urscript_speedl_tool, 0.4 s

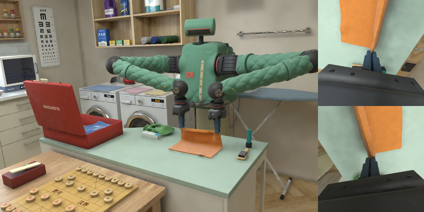R 103 472 1445, 3 100 4, -56 5 -83, 3. L 274 472 1328, 3 100 4, 57 -5 82, 4. Base. Camera 1375, -1 24 97, 100 5 0

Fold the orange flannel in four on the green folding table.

speedl(in_tool([-0.002, 0.084, 0.039, 0.26, 0.01, 0.00]), a=5) # right
rq_move(251) # right
speedl(in_tool([0.001, -0.081, 0.039, -0.26, 0.00, -0.02]), a=5) # left
rq_move(255) # left
set_base([0.000, 0.000, 0.000])
